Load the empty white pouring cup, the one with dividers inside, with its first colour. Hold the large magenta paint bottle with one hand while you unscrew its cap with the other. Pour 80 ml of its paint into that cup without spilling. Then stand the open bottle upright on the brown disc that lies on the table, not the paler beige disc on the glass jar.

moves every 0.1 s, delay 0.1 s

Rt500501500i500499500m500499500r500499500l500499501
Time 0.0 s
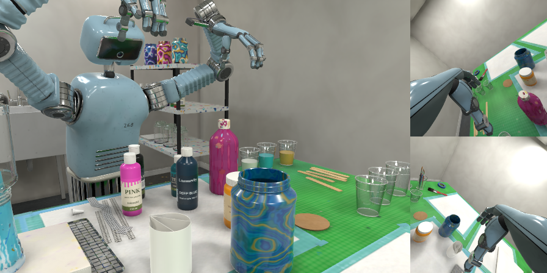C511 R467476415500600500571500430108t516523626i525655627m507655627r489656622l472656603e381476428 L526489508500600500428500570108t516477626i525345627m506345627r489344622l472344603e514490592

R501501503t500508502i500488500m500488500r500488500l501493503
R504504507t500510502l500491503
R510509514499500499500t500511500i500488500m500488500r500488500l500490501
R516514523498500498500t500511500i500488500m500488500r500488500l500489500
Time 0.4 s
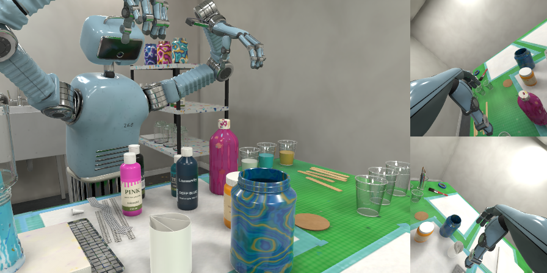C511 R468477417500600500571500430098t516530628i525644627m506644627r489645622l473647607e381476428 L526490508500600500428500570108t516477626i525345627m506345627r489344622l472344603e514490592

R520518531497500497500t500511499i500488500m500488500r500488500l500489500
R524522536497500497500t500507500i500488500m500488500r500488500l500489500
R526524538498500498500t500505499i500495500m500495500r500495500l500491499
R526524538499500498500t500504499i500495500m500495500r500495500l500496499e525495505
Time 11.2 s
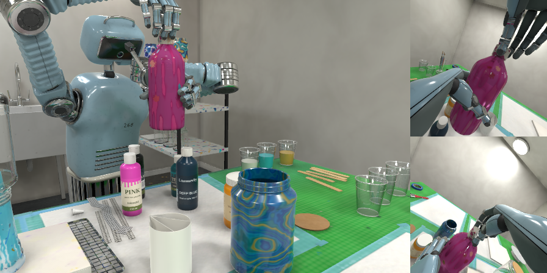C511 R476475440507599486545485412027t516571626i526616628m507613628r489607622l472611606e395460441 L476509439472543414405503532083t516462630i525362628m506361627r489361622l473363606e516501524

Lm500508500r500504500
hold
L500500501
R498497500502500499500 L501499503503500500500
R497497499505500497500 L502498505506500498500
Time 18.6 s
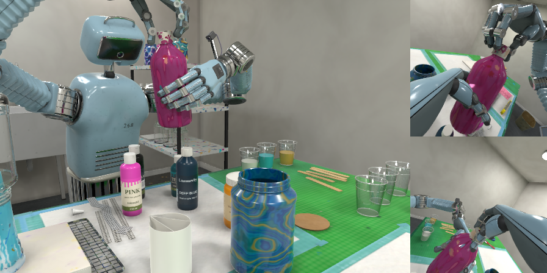C511 R476475439522595524595473517045t516558627i525619627m506620627r489620622l472622606e375491421 L478508447411544512506486599083t516461629i524362628m506361627r488362622l473363606e526512548

R499499502501518504500 L499497502498481496500
R499498502501519503500 L499497502499481496500
R499499502501519503500 L499497502499481496500
R499499502502518504500 L498497503498482496500
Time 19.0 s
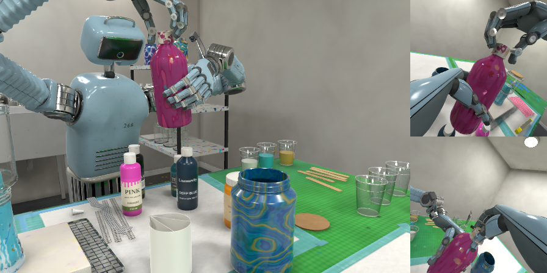C511 R476475439523595519597479488045t516558627i525619627m506620627r489620622l472622606e371486424 L477508447414550485477489597083t517461629i524362628m506361627r488362622l473363606e526504560

R500499502502518504500 L498498503499482496500
R501499503501519504500 L498498502499482496500
R500499502501519504500 L498497501499481495500
R500499502501518504500e510484507 L498498501499481495500
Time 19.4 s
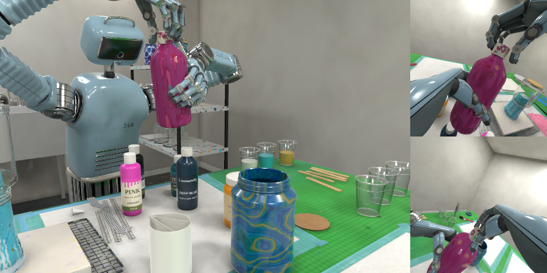C511 R476474439522596515591485461045t516558627i525619627m506620627r489620622l472622606e372481426 L477508446425554462451493587083t517461629i524362628m506361627r488362622l473363606e523493566

R500499502501518504500 L498498500498481496500
R500499503501518504500 L498498500498482496500
R501500502501518504500 L498498500499482496500
R501500501501519504500 L498498500499481496500e492485469
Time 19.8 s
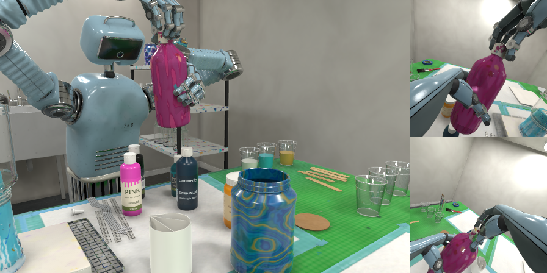C511 R476474440520597511577492437045t516558627i525619627m506620627r489620622l472622606e378474429 L477508446443557441428499569083t517461629i524362628m506361627r488362622l473363606e522489560

R500499502501519504500 L498498500499481496500
R500499503501518504500 L499498500499481496500
R501499502501517504500 L499499500499482496500
R501499501501514504500 L498499500499485496500
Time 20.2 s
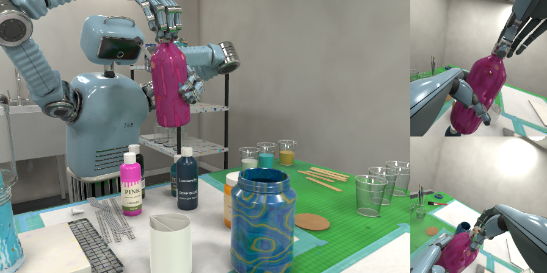C511 R476474440517598508556497417045t516558627i525619627m506620627r489620622l472622606e387467434 L477508445465558427411505546083t517461629i524362628m506361627r488362622l473363606e517483545

R500499501501510503500 L499499500500489497500
R500500501500506501500 L500499501500494498500
hold
hold
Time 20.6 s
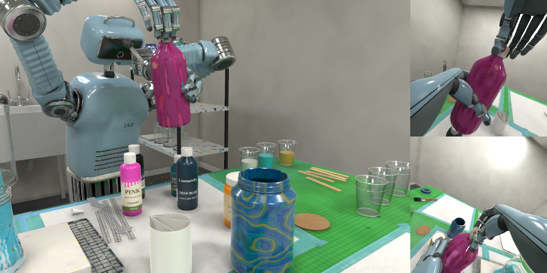C511 R477474440515599507544500410045t516558627i525619627m506620627r489620622l472622606e394463438 L477508445477558422406508534083t517461629i524362628m506361627r488362622l473363606e512480534

Rt500505499i500495500m500495500r500495500l500495500 L500498501501500500500
Le498496502
Rt500505499i500495500m500495500r500495500l500495500
Rt500499500i500495500m500495500r500495500l500495500 Lt499488501i500513501m500508500r501505501
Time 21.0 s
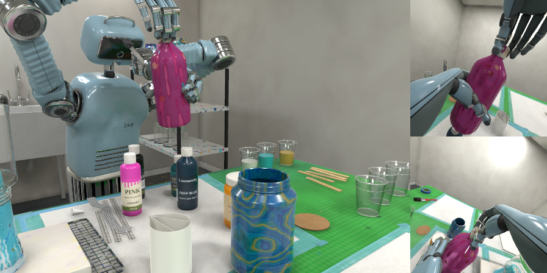C511 R477474440515599507544499410036t516563627i525616628m506616627r489616622l472618606e394463438 L477508445477558422406508534083t517461629i524362628m506361627r488362622l473363606e512479534

Ri500500499m500499500r500495500l500495500
Rt500506500i499496500m500499500
Rt500515498i499493499m500498499
Rt501521497i499489499m500495499
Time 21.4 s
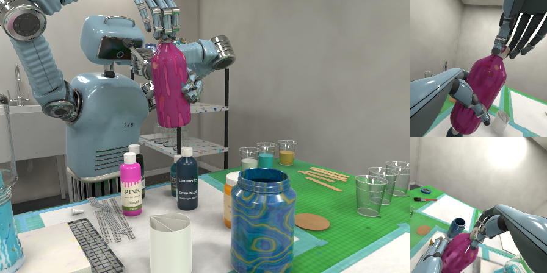C511 R477474440515599507544499410034t516564627i525614627m506614627r489611623l472613606e394463438 L477508445477559422406508534082t516460629i524362628m506361627r489362623l473363606e512479535

R499499501500499500500t501517497i499489498
R499499501500496499500t501516496i499485497m500491498r500496500l500497500 L500498501500504500500
R499499500500492498500m500490498 L500498501500508501500
R499499500499487498500r500497500e482509491 L501498501501513502500
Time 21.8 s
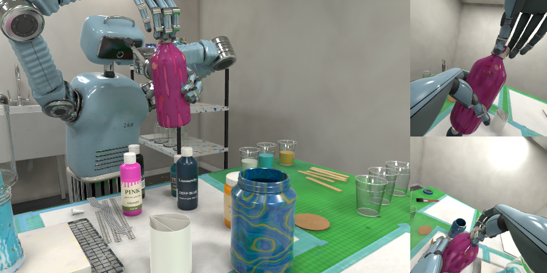C511 R477474440516599507548499412028t516570627i525614628m506615627r489609623l472611606e393464437 L477508445473559424408507538082t516460629i524362628m506361627r489362623l473363606e513479536

R498499500499483497500 L501498501501517503500
R498499500499481496500 L502498502501519503500
R498499499499481496500 L503498502501519503500e512514539
R499499499499481496500 L503498501501519504500
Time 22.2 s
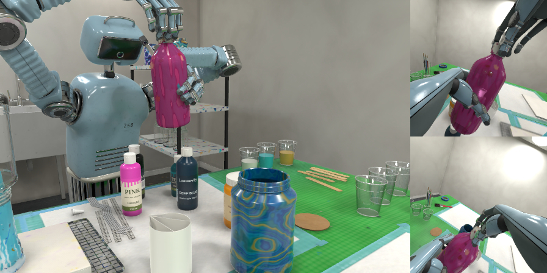C511 R476474440518598509569494428028t516570626i526614628m506614627r489607623l472610606e384469432 L477508445452559435420501560082t516460629i524362628m506361627r489362623l473363606e519485550

R498499500499481496500 L502498501501519504500
R498499499499481496500 L502499501501518503500
R499499499500482496500 L503498501501518503500e501505519
R499499499500482496500 L503498500501519504500
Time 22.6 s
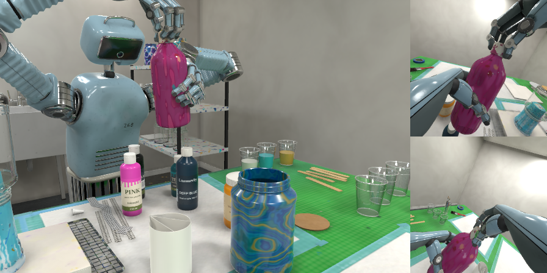C511 R476474439521597513586487451028t516570626i526614628m506614627r489607623l472610606e376476428 L477508446432556453440495580082t516460629i524362628m506361627r489362623l473363606e522490562

R499498499499481496500 L503498500501518504500
R499499499499481496500e490511496 L503498499501518504500
R498499499499482496500 L503498499501518504500
R499499499499482497500 L502498499501518504500
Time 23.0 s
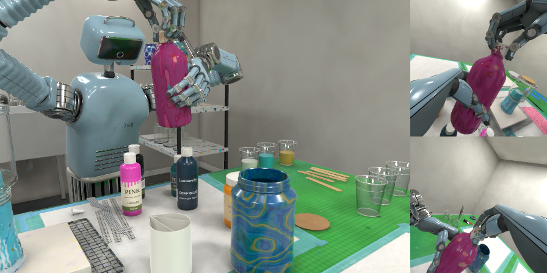C511 R476474439523596517596481477028t516570626i526614628m506615627r489607623l472610606e371483425 L477508447418552475465490593082t515460629i525362628m506361627r489362623l473363606e523493565

R499499499499481497500 L502499499501518504500
R499500499499481496500t502514497 L501499498502519504500
R499499499498481496500 L501499499502519504500
R499499499498481497500 L500499499501519505500
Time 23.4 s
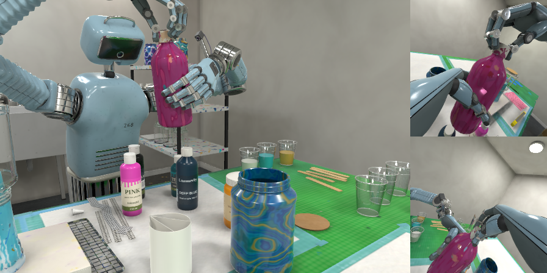C511 R476474439524595522597475505028t516570626i526614628m506615627r489607623l472610606e371488423 L478507447412548500493487599082t515460629i525362628m506361627r489362623l473363606e526504557

R500499500499481497500 L500499499502519505500
R500500499499482497500 L500499498502519504500
R499500499498482497500 L500499498502519504500t502488501r500504500
R500500500498481497500e522505498 L500499499502519504500
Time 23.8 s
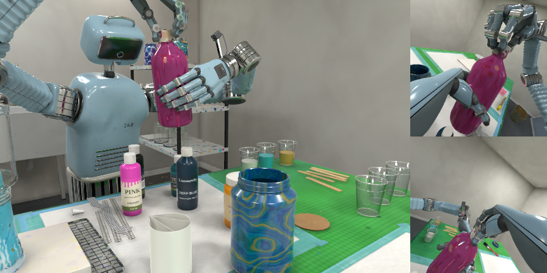C511 R476474438522594527590470533028t516570626i526614628m506614627r489607623l472610606e378492420 L478507447413542526523486596082t515460629i525362628m506361627r489362623l473363606e525512543

R501499500498481496500 L499499499502519504500
R500499500498481497500 L499499498502519504500
R500499500498481497500 L499499498502519504500
R501499500498482497500 L499499498502518503500
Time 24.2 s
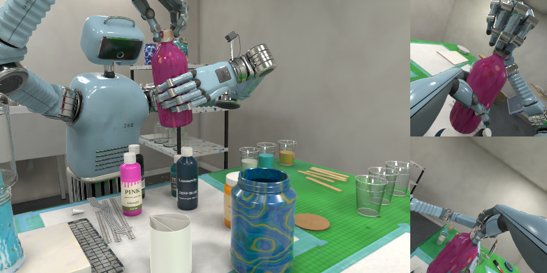C511 R476474438520593530574466558028t516570626i526614628m506614627r489607623l472610606e390494419 L479507448422535551550487586082t516460629i525362628m506361627r489361622l473363606e520514526

R500499500498482497500 L498498499502518503500
R500499501499485497500 L497498499502515503500
R500499501499490498500 L498499500501511502500e468481469
R499497500499495500500 L499498501
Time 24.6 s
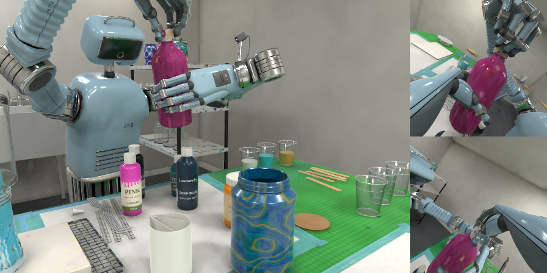C511 R477474437517593534556463574028t516570626i526614628m506614628r489607623l472610606e403493422 L479507448434529569570488571082t516460629i525362628m506361627r489361622l473363606e507511508

R499495500
R500496501 L499498501500501499500
hold
R499499500
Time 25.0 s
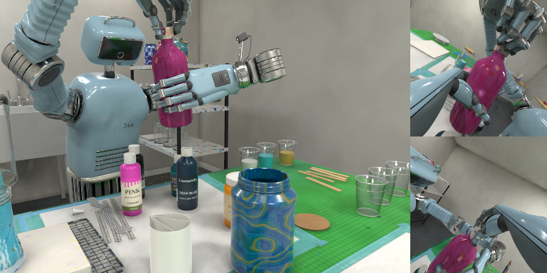C511 R476473437516593533554464576028t516570626i526614628m506614628r489607623l472610606e407491424 L480507448437530571572488569082t516460629i525362628m506361627r489361622l473363606e502507503

L499498502
hold
hold
R499499501
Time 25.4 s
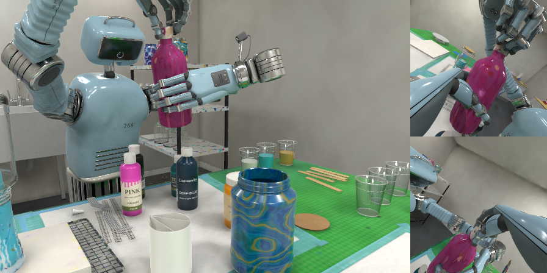C511 R476473437516593533554464576028t516570626i526614628m506614628r489607623l472610606e407491424 L480507448437530572572488568082t516460629i525362628m506361627r489361622l473363606e502507503

hold
L499498501
Rt503514497i498484497 L498498501
hold
hold
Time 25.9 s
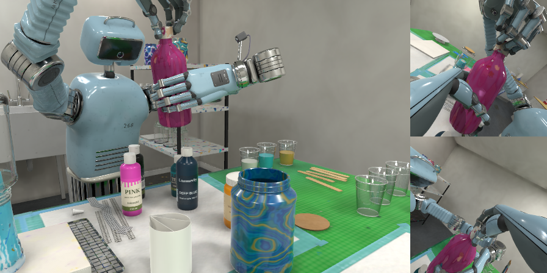C511 R476473437516593533554464576028t517570626i526614628m506614628r489607623l472610606e407491424 L479507448437530572572488568082t516460629i525362628m506361627r489361622l473363606e502507503

hold
R499494500
R499488499
R499482498 L499501499502498500500
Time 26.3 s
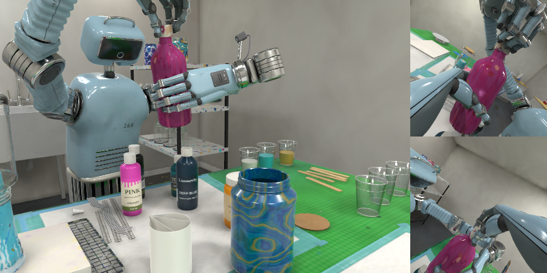C511 R476471437516593533554463576028t518570626i526615628m506614628r489607623l472610606e408490424 L479507448437530572572488568082t516460629i525362628m506361627r489361622l473363606e502507503

R498481498 L497504496505495499500
R498488502 L495509492508492498500
R497497505 L494512488510489498500e513513512
R497505508 L494514485512487498500e512515511
